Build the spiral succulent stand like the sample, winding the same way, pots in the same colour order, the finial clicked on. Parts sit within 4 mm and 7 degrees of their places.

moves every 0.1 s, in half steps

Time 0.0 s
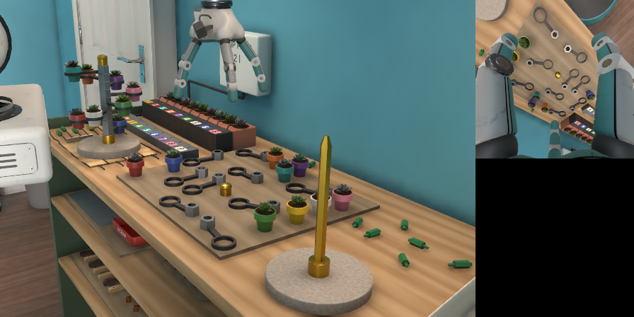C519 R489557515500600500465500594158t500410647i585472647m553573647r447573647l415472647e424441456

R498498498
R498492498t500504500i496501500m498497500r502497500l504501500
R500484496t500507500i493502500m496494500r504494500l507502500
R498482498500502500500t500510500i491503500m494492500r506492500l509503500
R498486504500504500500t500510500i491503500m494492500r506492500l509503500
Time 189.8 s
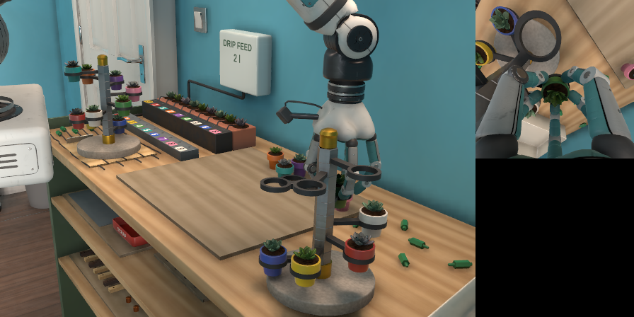C519 R542590467499600501589500545046t500469647i529491647m518526647r482525647l471491646e465463450

R500462498t500496500m502503500r497503500l496499500
R500442502500498500500t500498500
R500434508500496500500l499500500
R503446526500492500500
R511470547500488500500
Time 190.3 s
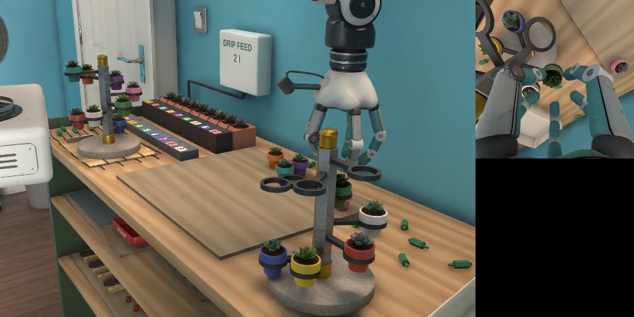C519 R543576469499600501588500548054t500465647i533489647m521529647r479528647l467489646e460459450

R518500571500484500500
R521528593500476500500
R524548605500470498500
R524560607500468498500
R522564603502466498500
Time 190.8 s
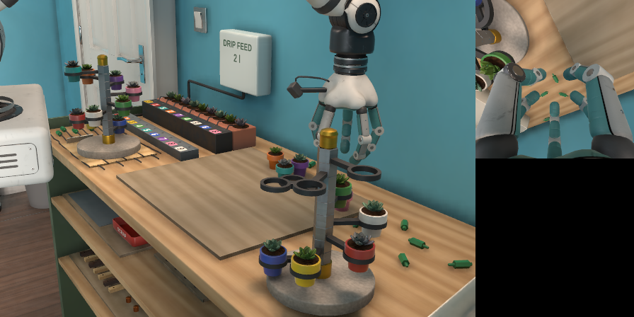C519 R549585495499600500574501567054t500465647i533489647m521529647r479528647l467489646e468471463

R522568603502468498500
R521564595500472498500
R519560583500478500500
R516548563502486500500
R508536538502492498500
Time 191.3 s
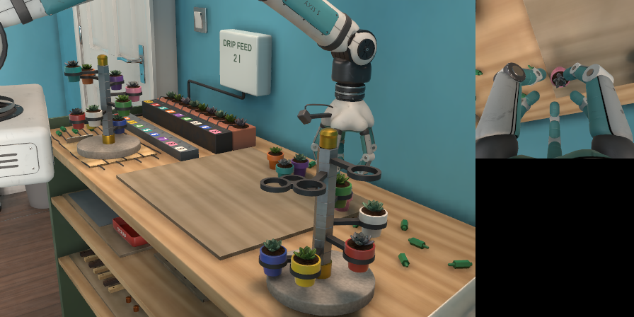C519 R555602519499600499557501582054t500465647i533489647m521529647r479528647l467489646e475493476

R503520516502496498500
hold
hold
hold
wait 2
R500498496
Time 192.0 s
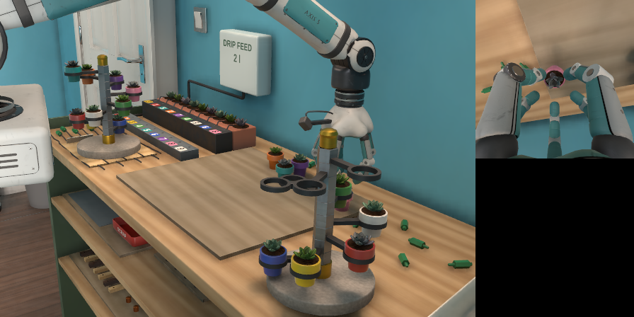C519 R556605522500600500555500583054t500465647i533489647m521529647r479528647l467489646e476496478

hold
hold
hold
R498514496
R498530498
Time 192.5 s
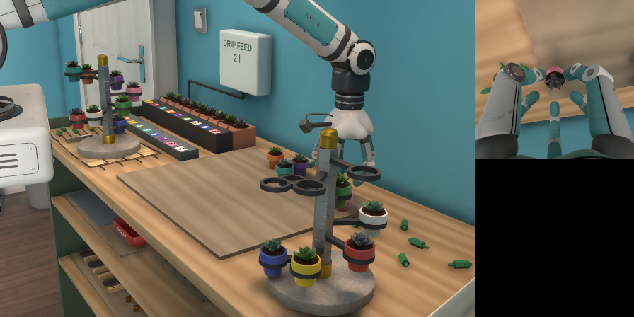C519 R556608521500600500555500583054t500465647i533489647m521529647r479528647l467489646e476497478

R498540498
R500538498
R500530498
R498520496
R498508496
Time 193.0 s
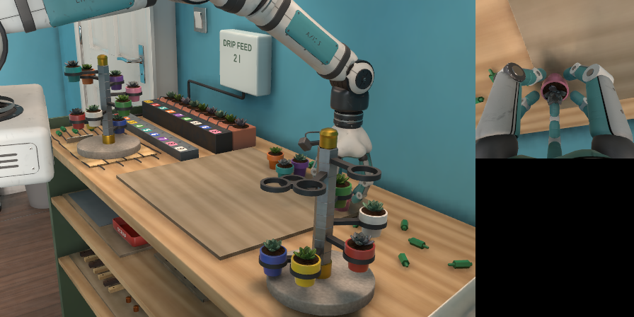C519 R556616521500600500555500583054t500465647i533489647m521529647r479528647l467489646e478503479

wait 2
R498498498
Rt500502500i498501500m499498500r502498500l501500500
Rt500506500i494502500m497495500r504495500l505501500
Rt500509500i491503500m495493500l508502500
Rt500505500i494502500m497495500r503495500l509503500
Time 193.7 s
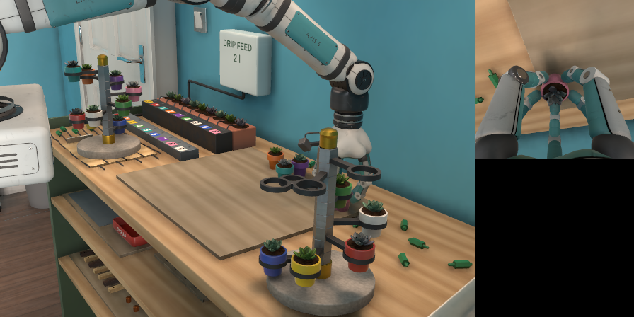C519 R556616521500600500555500583043t500472647i528491647m517524647r482524647l472491647e478503479

Rt500505500i494502500m496495500r504495500l505502500
Rt500503499i496501498m498497498r502497498l502501499
Rt500507497i491503496m494493496r505493496l506502497
Rt500510495i487504493m492489493r508489493l511504494
R498494498i487504494l512504494
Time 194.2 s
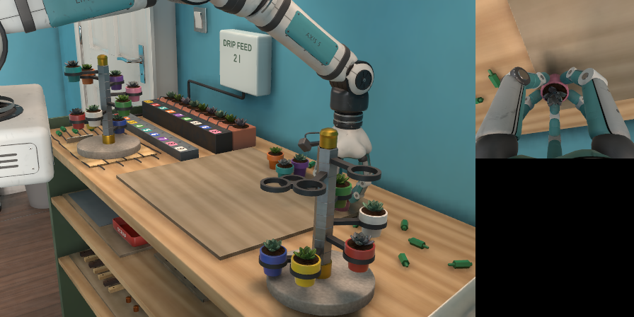C519 R556616521500600500555500583040t500473647i526492647m516523646r483523646l474491646e478503479

R498476496
R496454492500498500500
R487434475500492500500m492489495
R471424452500488500500
R458418426500482500500i487504494m492489494r508489494
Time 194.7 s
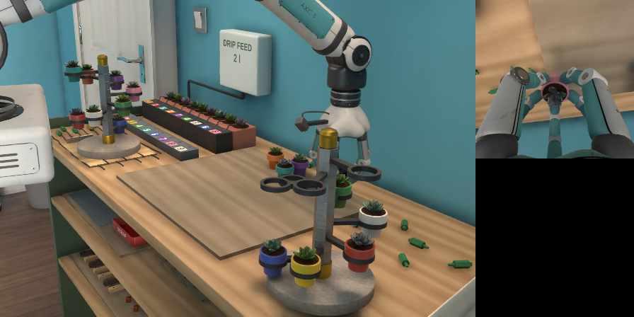C519 R553604516500600500551500586039t500473647i526492647m516523647r483523646l474491646e474489475

R447420411500476500500m492488494
R442424401500472500500t500510496i486505494l513504495
R440430397500468502500
R440432397500468502500
R440434397498470502500
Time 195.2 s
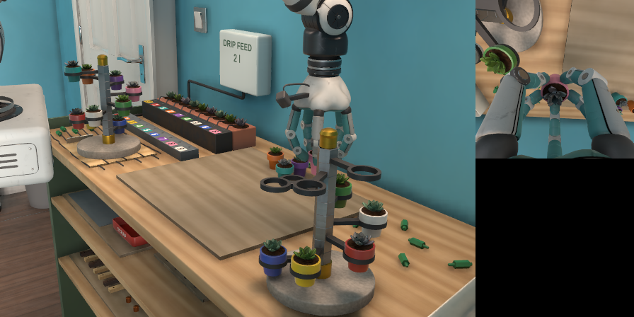C519 R536582488501600501524499597039t500473647i526492647m517523647r483523646l474491646e460461460

R440438397498472502500
R442446401498476500500
R451460417500482500500
R464476438500488502500
R480500465498494502500
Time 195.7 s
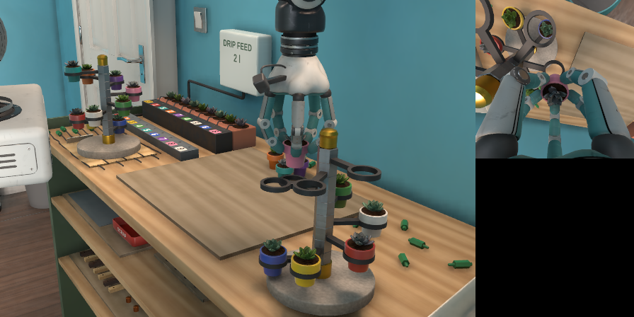C519 R523571466500600501507499600039t500473647i526492647m517523647r483523646l474491646e444448447

R491516484
R496514494
hold
hold
hold
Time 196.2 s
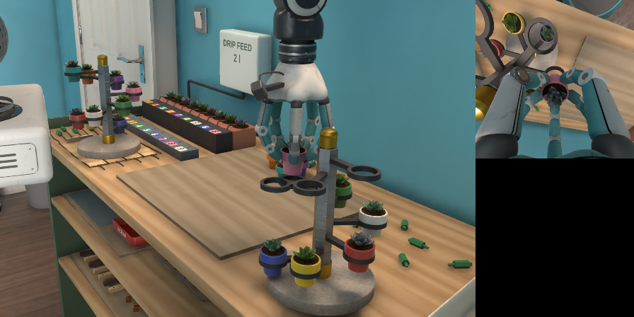C519 R522574465500600500506500600039t500473647i526492647m517523647r483523646l474491646e444448447

R500512498
R500526498
R500532498
R498530498
R496526498m491488494l513503494
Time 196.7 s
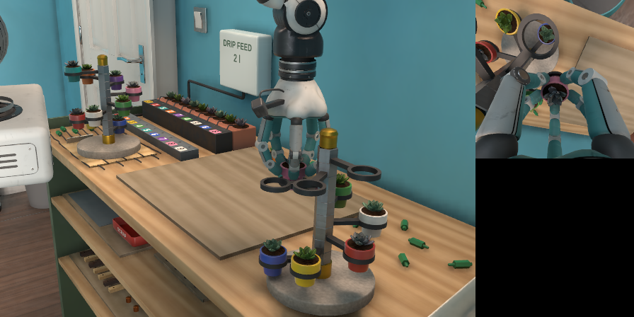C519 R523581465500600500506500600039t500473647i526492647m517523647r483523646l474491646e448450448

R498520498
R498510498
hold
hold
R498500498t500508497i489504495m494491496r506491496l510503496
Rt500503499i496501499m498497499r502497499l503501499
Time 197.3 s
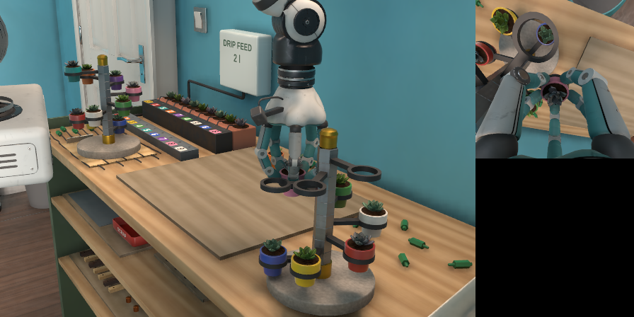C519 R522584465500600500506500600040t500473647i526492647m517523647r483523646l474491646e450451448

Rt500499500i501500500m500501500r500501500l499500500
hold
Rt500499500m500500499r500500499
Rt500499500i501500500m501500500r500500499l499500500
Rt500497500i503499500m502502500r498502500l497499500
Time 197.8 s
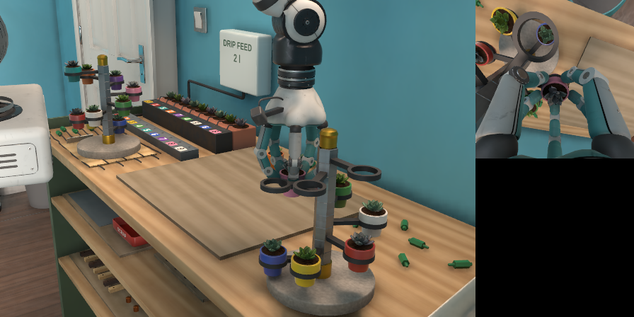C519 R522584465500600500506500600044t500471647i528491647m518524647r482525646l472491647e450451448

R498486498t500494500i507497500m504505500r496505500l494498500
R498460498i505498500m503504500l495498500
R498438504m501502500r499502500l497499500
R499430514500504500500
R502444538500510500500
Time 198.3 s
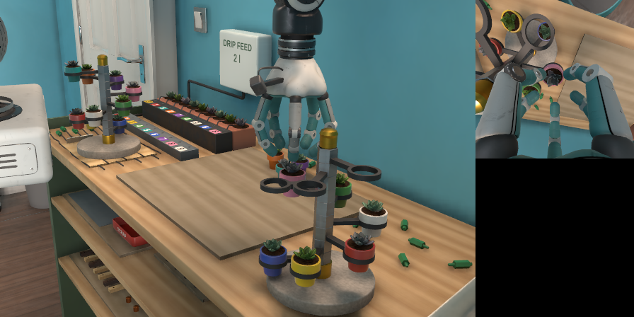C519 R522571468500600500508500600054t500465647i533489647m521528647r479529646l467489647e444448448

R504470568502512498500i500500499
R504498598502516498500
R505522618504524498500
R505540628506528498500
R505548628506530498500
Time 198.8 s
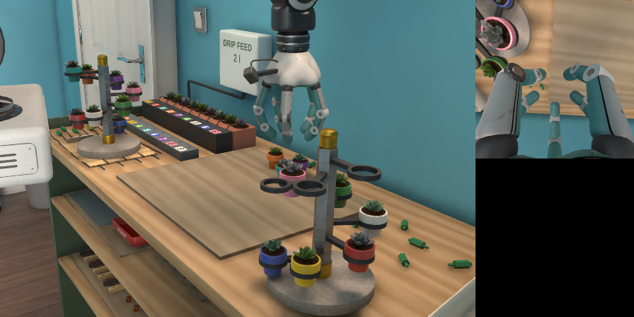C519 R524575498502600502529498596054t500465647i533489646m520528647r480528646l467489647e447452458

R505550626506532496500
R505552624508534496500
R505554624508532498500
R505554626508532498500
R505554626508530498500
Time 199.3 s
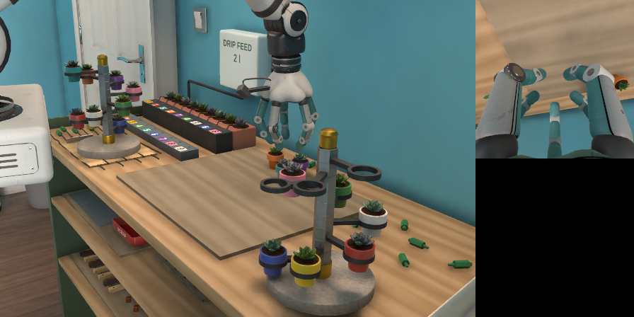C519 R526590534506600505556492582054t500465647i533489646m520528647r480528646l467489647e456467477

R507554624508528498500
R507552616506524498500
R506548602506520498500
R504540578506514498500
R503530546
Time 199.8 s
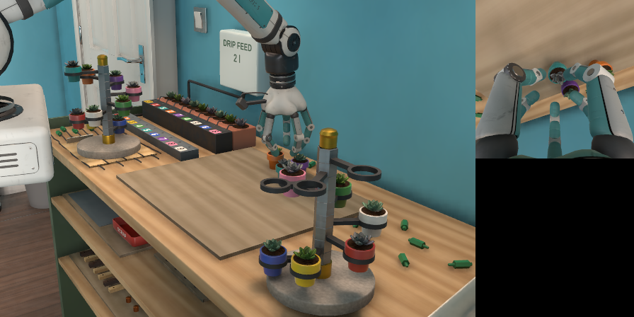C519 R527602560508599508570489571054t500465647i533489646m520528647r480528646l467489647e460487493

R501518520502502498500
hold
hold
R500498496502500500500
hold
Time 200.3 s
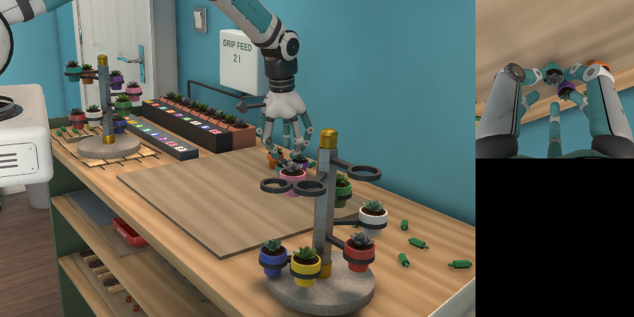C519 R528605563509599509571488570054t500465647i533489646m520528647r480528646l467489647e460490495

hold
R498514496
R498530496
R498540496
R498536498
